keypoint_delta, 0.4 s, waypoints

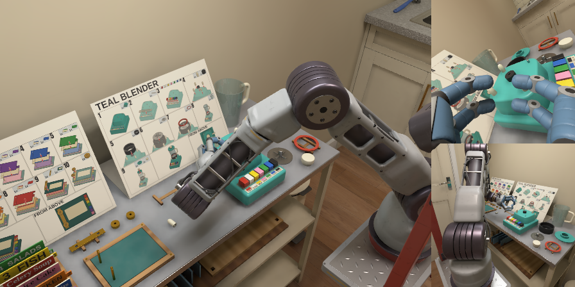R 47 777 917, 34 19 92, 74 56 -38, 23, tips 19 -19 131, 18 19 131, -18 19 130, -18 -19 131. Base. Camera 924, 2 63 77, 100 -2 0

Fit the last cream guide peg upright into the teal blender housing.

R472490482523533490465570481t500499500i500500500m500501500r500500500 B500500500
